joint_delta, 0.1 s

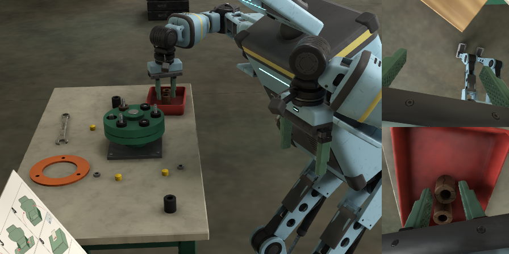R joints 124 106 -95 131 88 -91 -58, 298 -481 42, 0 -1 -100, 99 -14 0, 40. L joints 154 78 -90 118 -66 116 -134, 361 393 250, 0 0 -100, 0 -100 0, 110. Torso joints 376. Base. Camera 993 1224 817, -38 -82 -44, -90 43 -2

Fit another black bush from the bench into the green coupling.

R507500521501516478501500
